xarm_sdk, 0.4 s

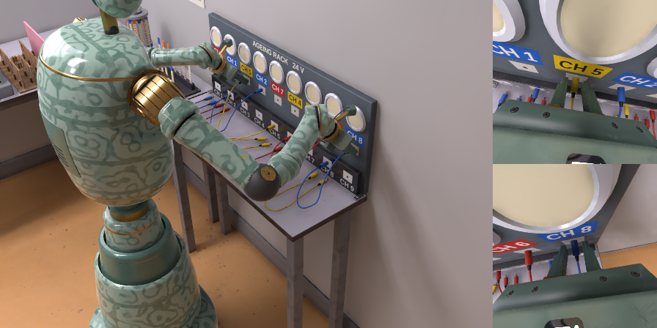R 581 -379 159, 64 -1 -77, -1 -100 0, 28. L 586 185 160, 72 0 -70, -1 -100 0, 26. Base. Camera -423 -1338 1149, 44 67 -60, 81 -58 -5
right.set_servo_cartesian([580.7, -379.3, 158.6, 180.0, -39.5, -0.8])
right.set_gripper_position(220)
left.set_servo_cartesian([585.8, 184.6, 159.8, -179.6, -45.6, -0.6])
left.set_gripper_position(205)
base.move(0.0, 0.0, 0.0)

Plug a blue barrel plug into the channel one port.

right.set_servo_cartesian([572.5, -379.4, 166.8, 180.0, -39.5, -0.8])
left.set_servo_cartesian([547.0, 190.9, 179.9, -179.6, -45.1, -1.1])
left.set_gripper_position(209)
base.move(0.1, 0.0, 0.0)
